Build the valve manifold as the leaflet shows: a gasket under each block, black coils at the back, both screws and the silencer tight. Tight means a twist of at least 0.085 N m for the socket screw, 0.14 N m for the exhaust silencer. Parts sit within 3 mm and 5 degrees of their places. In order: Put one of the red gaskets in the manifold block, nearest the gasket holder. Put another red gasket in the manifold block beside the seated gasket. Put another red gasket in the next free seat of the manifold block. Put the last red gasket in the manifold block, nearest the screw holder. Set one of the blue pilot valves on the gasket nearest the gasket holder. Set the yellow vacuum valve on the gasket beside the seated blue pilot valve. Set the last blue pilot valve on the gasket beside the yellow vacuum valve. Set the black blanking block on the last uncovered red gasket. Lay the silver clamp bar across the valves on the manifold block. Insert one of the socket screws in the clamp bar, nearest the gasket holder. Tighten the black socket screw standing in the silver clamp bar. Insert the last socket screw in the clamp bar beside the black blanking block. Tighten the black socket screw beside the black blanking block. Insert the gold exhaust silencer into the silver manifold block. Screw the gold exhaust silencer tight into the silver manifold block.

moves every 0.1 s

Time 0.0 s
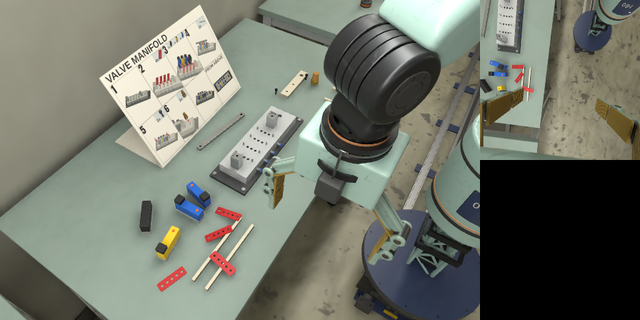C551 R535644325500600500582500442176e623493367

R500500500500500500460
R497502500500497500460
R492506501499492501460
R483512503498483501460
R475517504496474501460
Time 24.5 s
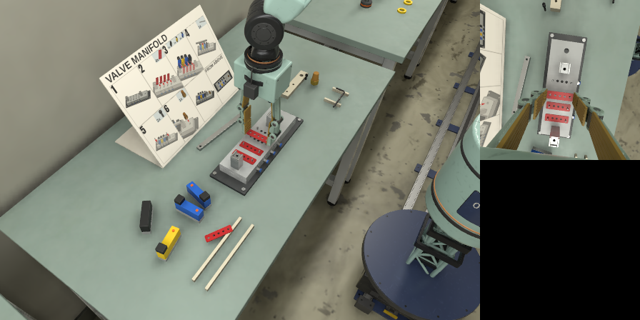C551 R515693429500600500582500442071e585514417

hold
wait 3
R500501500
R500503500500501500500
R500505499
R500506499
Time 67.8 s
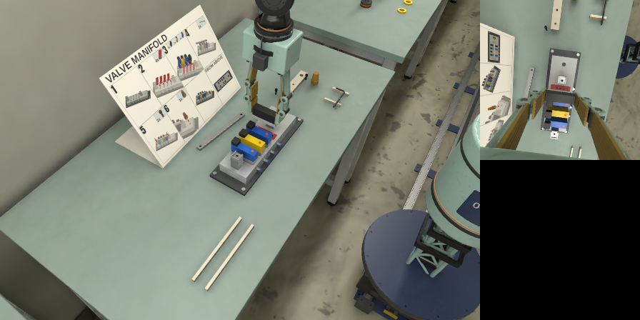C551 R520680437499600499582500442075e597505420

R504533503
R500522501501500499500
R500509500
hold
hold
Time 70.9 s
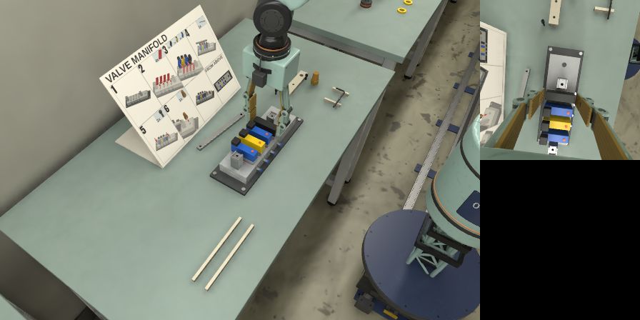C551 R520689437500600500582500442085e590511421

R495461504500500500460
R484461513500502500460
R471472524500505499460
R461493532500507499460
R459511533500508499469
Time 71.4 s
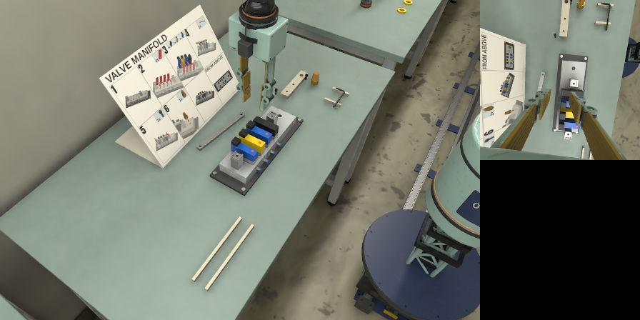C551 R510674446500600500578500438045e594509424

R463527530500507500500
R467540527500506501500
R478543518
R488542510
R496533504
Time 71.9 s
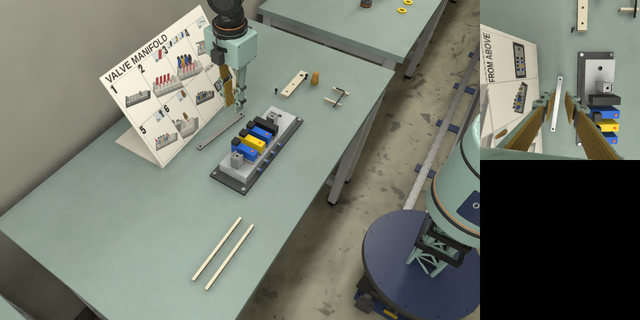C551 R497690457502600499573498431029e577526434

R499522502
R500512501
R500505500
hold
hold
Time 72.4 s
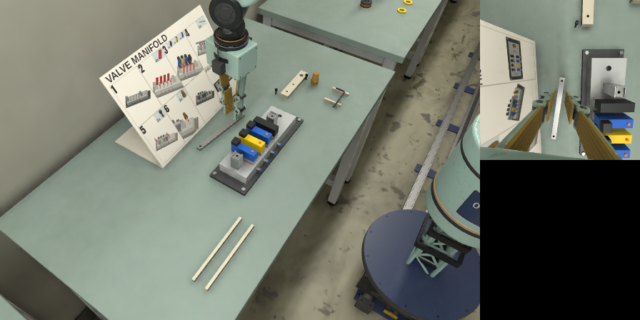C551 R496698458500600500573500432028e574528434

hold
R500506500
R500512500
R500516500500501500500
R500516499
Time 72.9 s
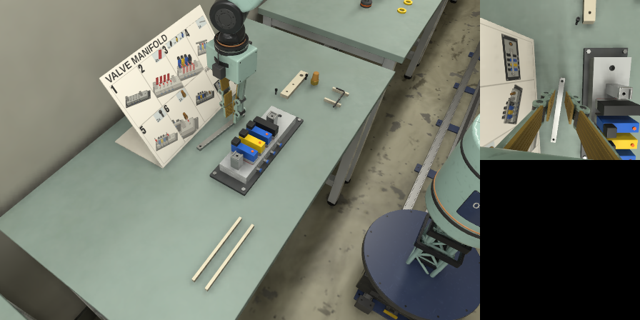C551 R496701458500600500573500431029e573530435

R500514499
R499511500
R500506501
hold
hold
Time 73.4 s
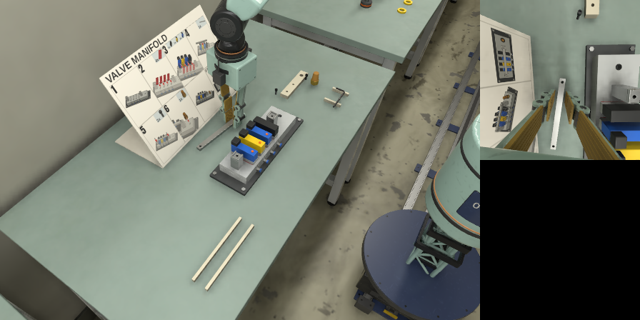C551 R496707458500600500572500431029e570533436

hold
R500500499500500500479
hold
R500500500
hold
hold
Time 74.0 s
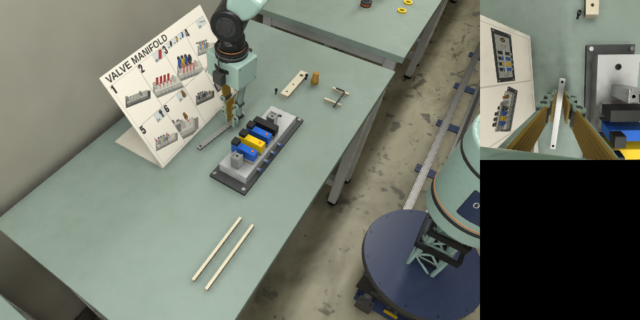C551 R496706458500600500572500431016e570533435

hold
R500495500
R500486500
R502471498
R506455495
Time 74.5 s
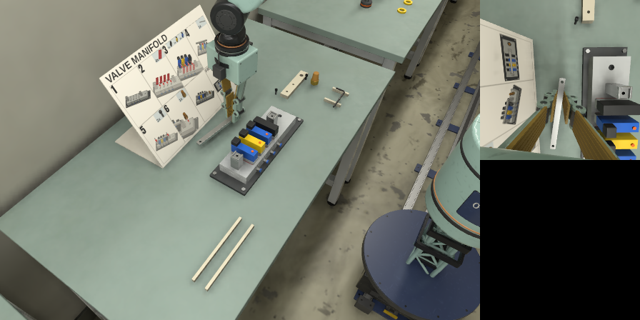C551 R497701457500600500572500431015e573530434

R514447488500498500500
R524449479500496500500
R533459471500494499500
R540470465499492498500
R540486465499492498500
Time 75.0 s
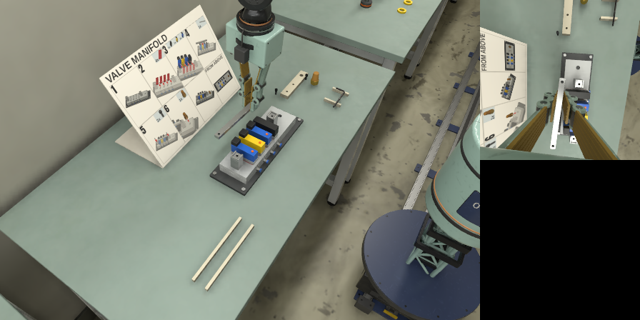C551 R512678444498600501579502438016e592510424

R535502469499493498500
R524513478
R512517490498498498500
R503513498
R500506500
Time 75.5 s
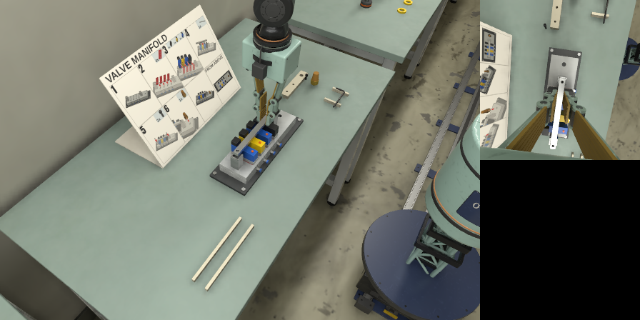C551 R520683436500600500582500443015e594508420

hold
hold
hold
hold
R500502499498500501500
R500504498
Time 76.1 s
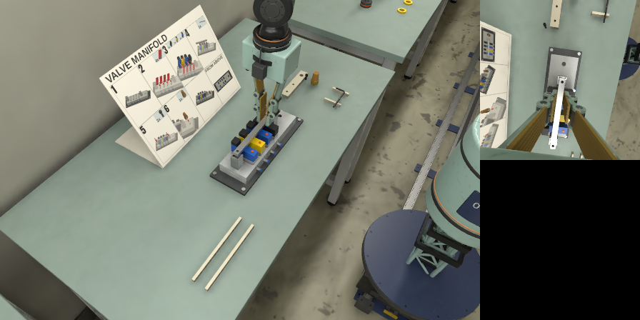C551 R520684436500600500582500443016e593508420

R500504498498501501500
R500502499
R499501500499500501500
R498501501
hold
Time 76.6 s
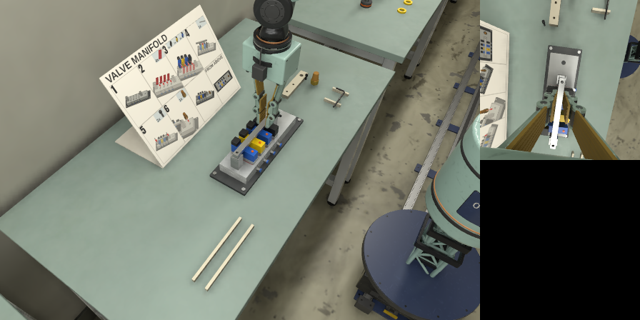C551 R519685436499600499582500442016e593509421

R498501502
R500501502
R502500502500501500500
R502500502501500500500
R501500501502500499500
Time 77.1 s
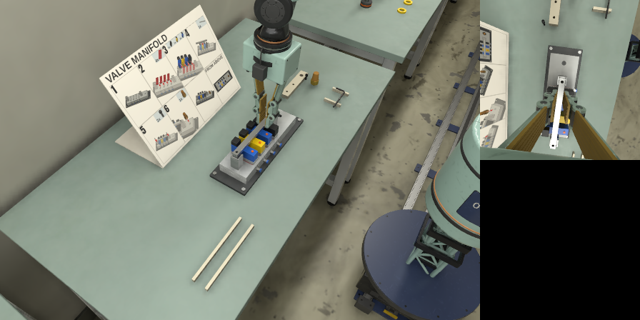C551 R520686436498600498581500442016e593509422

R501500500
R501501500501499499500
hold
R501501500501499499500
R501501500
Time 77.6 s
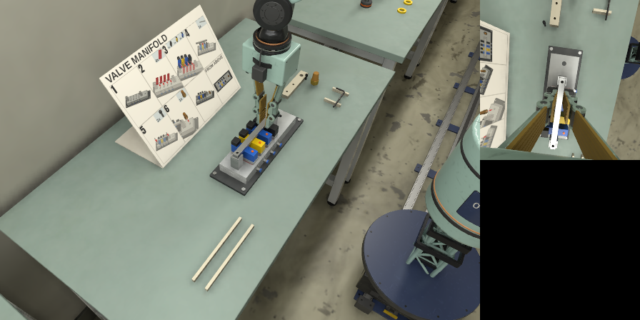C551 R520686436500600500582500443016e592509421

R500501500500501500500
hold
R500501500
hold
hold
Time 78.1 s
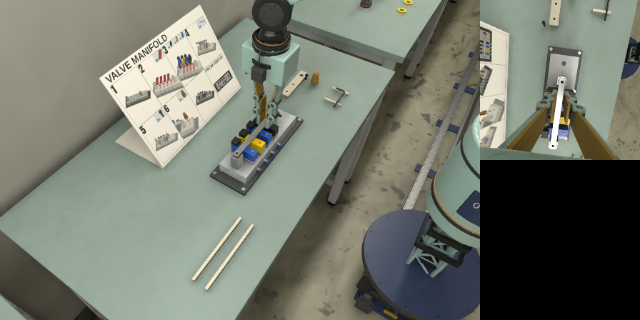C551 R520686436500600500581500442015e592509421

R500499500
hold
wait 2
R500500500500500500510
R500500500500500500506
hold
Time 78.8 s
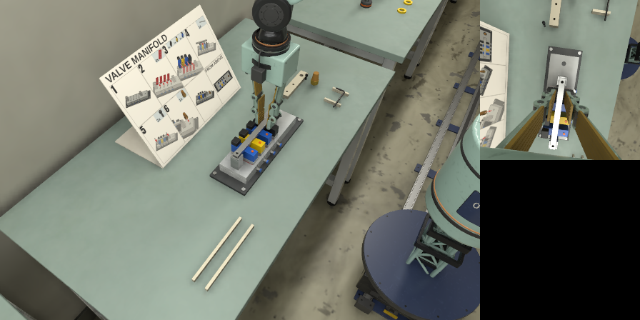C551 R520686436500600500581500442022e592509420

hold
R500497500
R500489502
R502482510
R507483529
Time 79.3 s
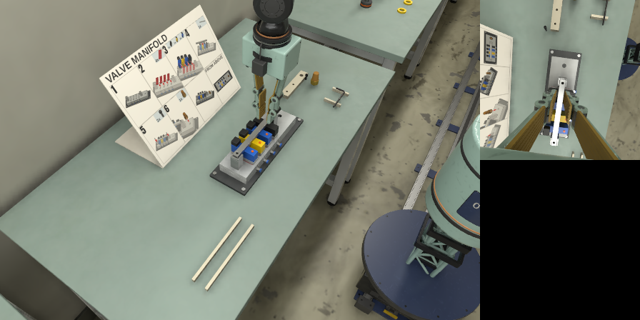C551 R520681439500600500582500442022e595507421

R511490547500500500503
R513498559
R514504562
R514508563
R515509563
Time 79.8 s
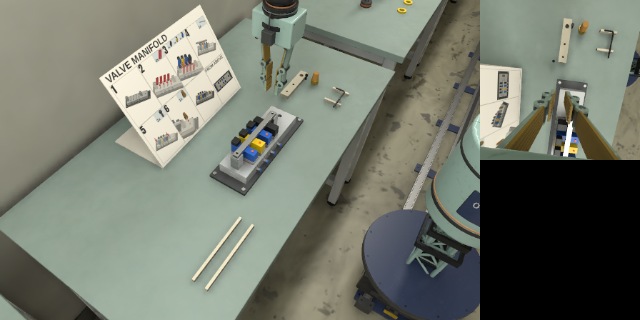C551 R527681466500600499582500442025e599508437

R515509562
R513516557
R510527542
R506533526
R502529511
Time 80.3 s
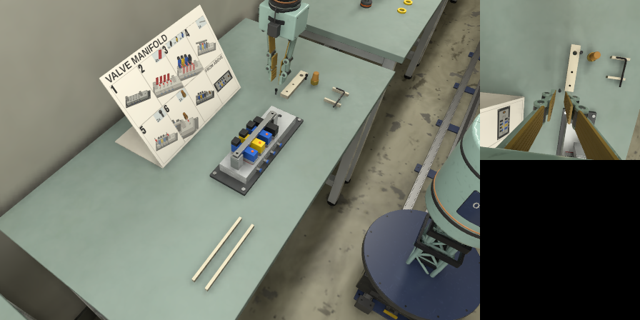C551 R534693491500600498582499442025e598515454

R500519503
R500509499
hold
hold
hold
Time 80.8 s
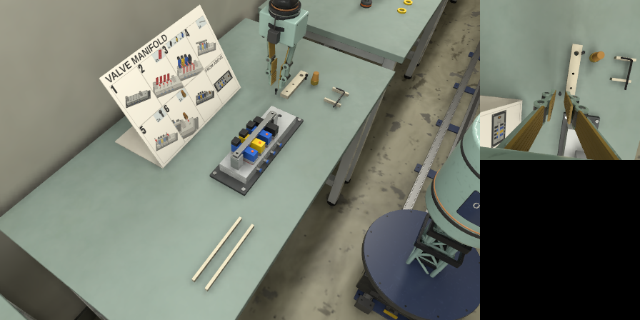C551 R534696491500600500582500442025e595518455

hold
R500507500
R500514499
R499517499
R500513499500499500500
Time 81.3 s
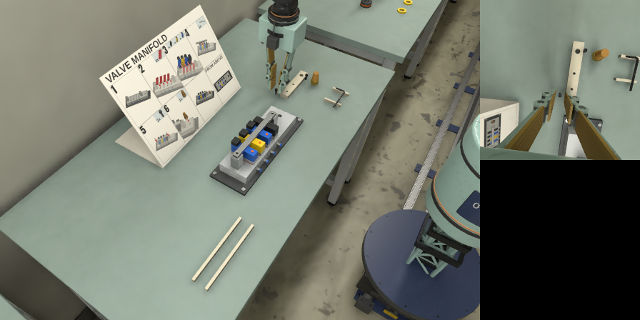C551 R534701491500600500582500442025e593520456

R500506500
hold
R500500500
hold
hold
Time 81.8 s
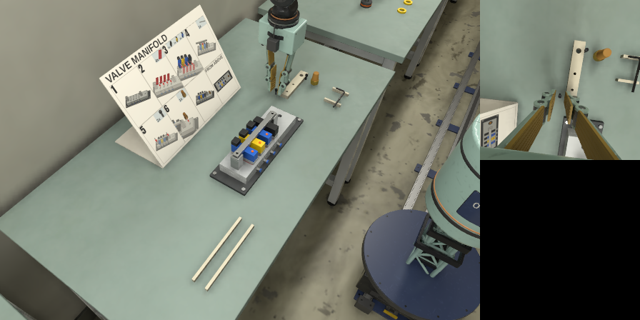C551 R534703491500600500582500443025e592521457

hold
R500500500500500500475
hold
hold
hold
hold
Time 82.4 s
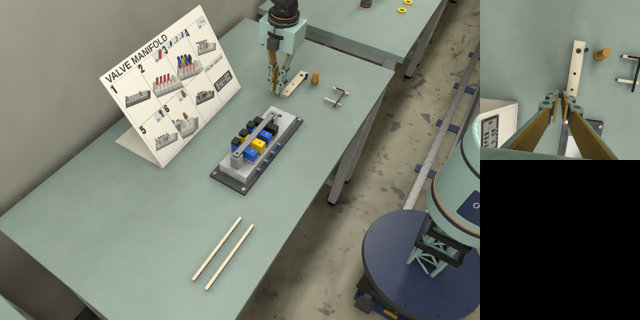C551 R534702491500600500582500443008e592521457

hold
R500495500
R499486500
R497474494500499500500
R494465483500496500500
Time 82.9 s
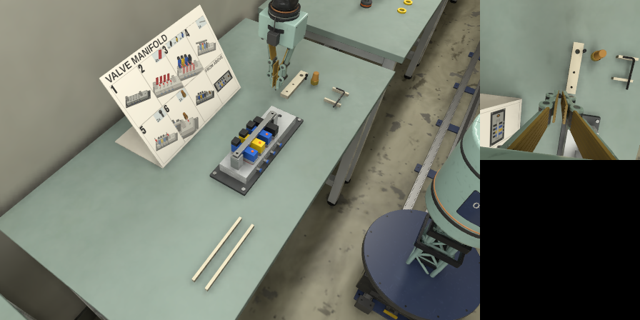C551 R533695490499600500583501444008e595518455

R490466471500487499500
R486474463500474499500
R482484456499466499500
R481486450499464499500
R480485446499464500500
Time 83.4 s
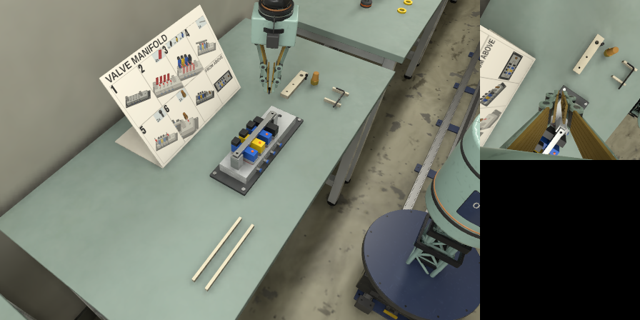C551 R524683468500600502600500491008e596511439

R479485445499464500500
R479485445498465500500
R478485444498465500500
R479485444498465500500
R479485444498465500500
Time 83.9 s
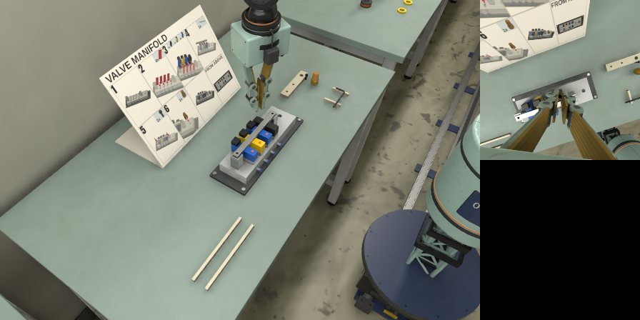C551 R513675439500600502585499553008e594508422

R479486445497465500500
R478485445497465500500
R480487448498464500500
R482490454498463500500
R485501463498470500500
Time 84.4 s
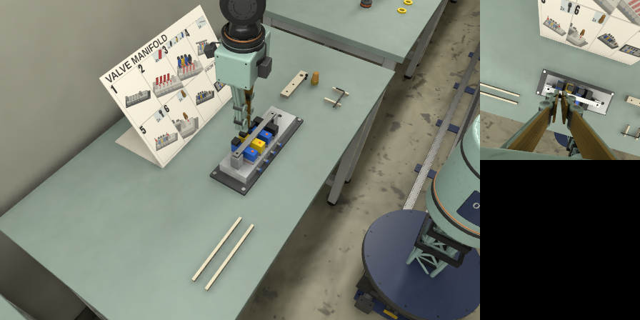C551 R502669414501600502536498593008e592508407

R488517470498483500500
R491527479498494501500
R495525490
R499515498
hold
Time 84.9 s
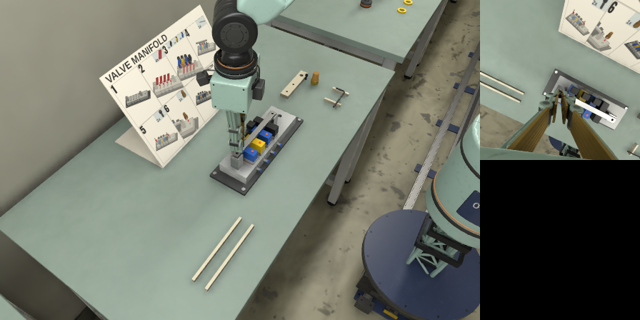C551 R499679406500600500527500596008e585513403

hold
hold
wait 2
R500501500
R500502501
R501504501
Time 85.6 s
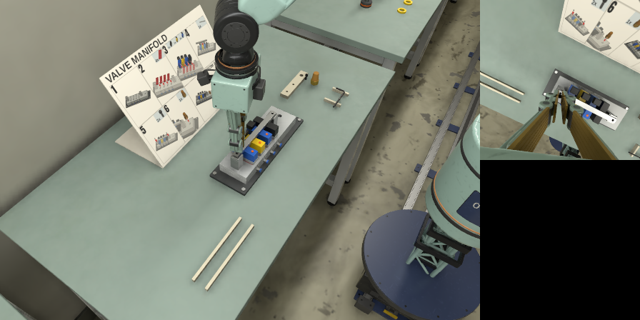C551 R499679407500600500527500596008e585513403

R501505500
R500506500
R500506500
R500506500
R500506500
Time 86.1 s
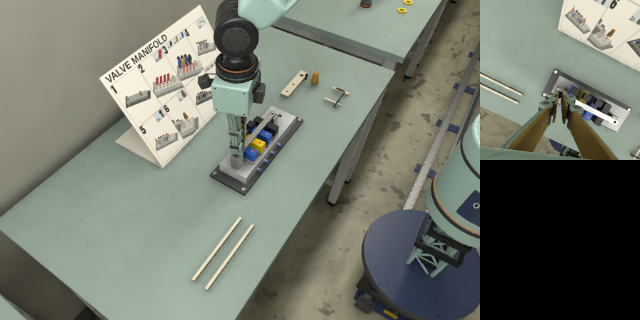C551 R499682407500600500527500596008e583514404

R500506500
R500506500
R501505500
R500500500
hold
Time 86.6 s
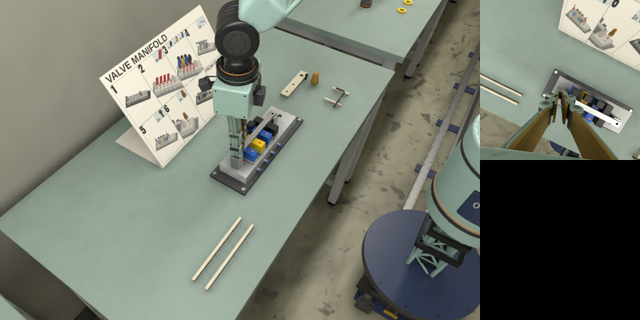C551 R499683407500600500527500596008e583515404

hold
hold
hold
hold
R500500501500517500500
R500500501500534500500
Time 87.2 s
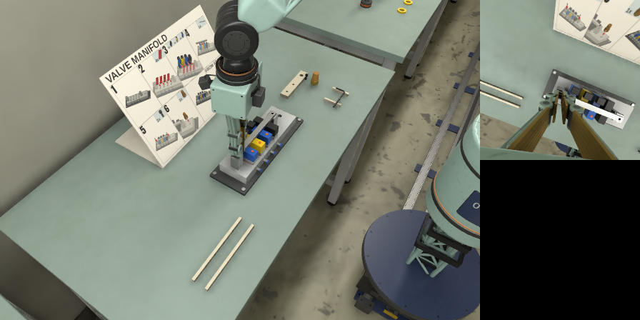C551 R499683407500600500542500591008e583515404

R500501501500542500500
R500501501500542500500
R500501501500542500500
R500501501500542500500
R500501501501542500500
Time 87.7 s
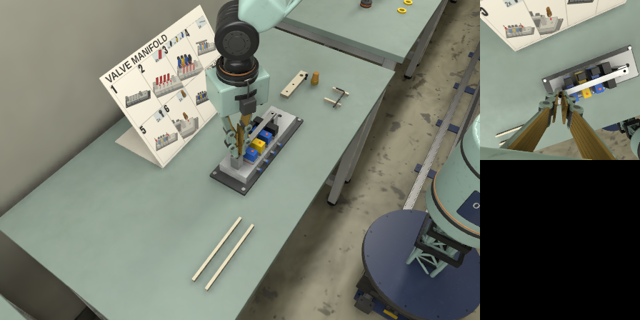C551 R499683406499600500593501537008e583515404

R500501501500542499500
R500501501500542499500
R500501501500542500500
R500501501501542500500
R500501501501542500500
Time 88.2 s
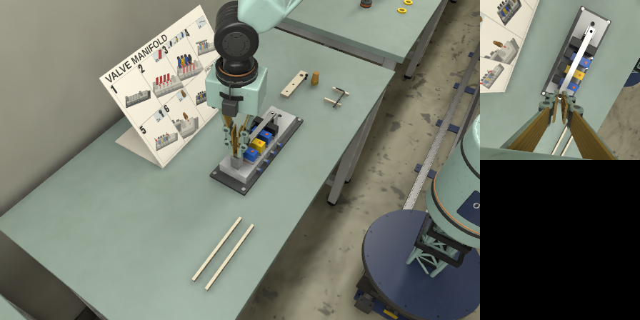C551 R499683406500600500593500463008e583515403

R500501501500542500500
R501501501500542500500
R501501502500542500500
R501501502500541500500
R501501501500542500500
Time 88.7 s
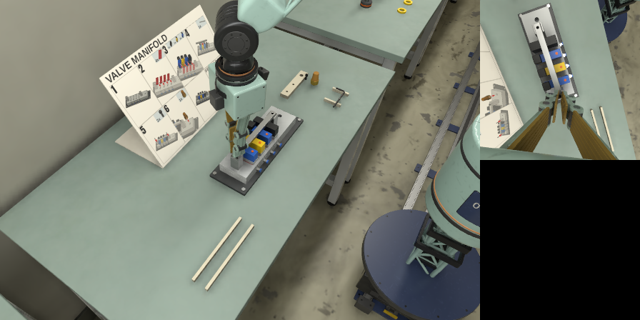C551 R499683407499600500542500409008e583515403

R501501501500542500500
R501501501500542499500
R501501501500542499500
R501501501500542499500
R501501501500542500500
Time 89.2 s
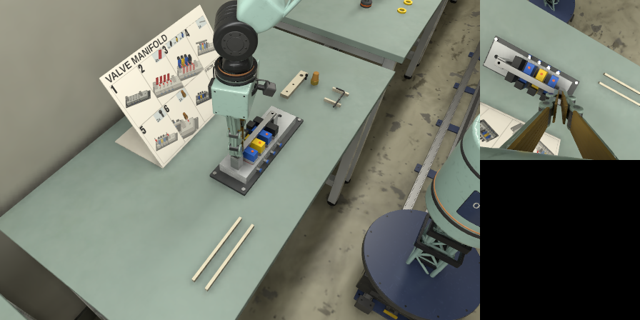C551 R499683407500600500467500405008e582515403

R501501501500542500500
R501501501500542500500
R501501501500542500500
R501501501500541500500
R501501501500541500500
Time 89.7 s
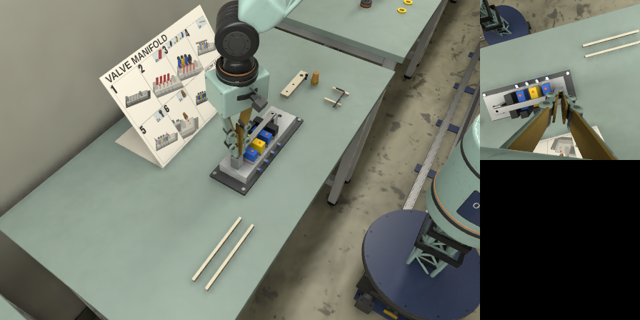C551 R499683407499600500412500453008e583515403

R501501501500542499500
R501501501500543500500
R501501501499542500500
R501501501500542500500
R501501501500542499500
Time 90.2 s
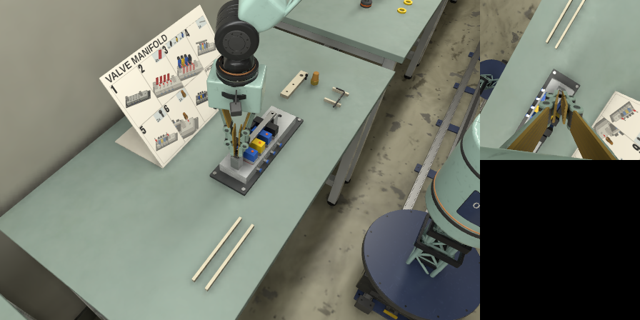C551 R499683407500600500404500527008e583515404

R501501500500542499500
R501501500500542500500
R501501500500542500500
R501501501500542500500
R501501501500541500500
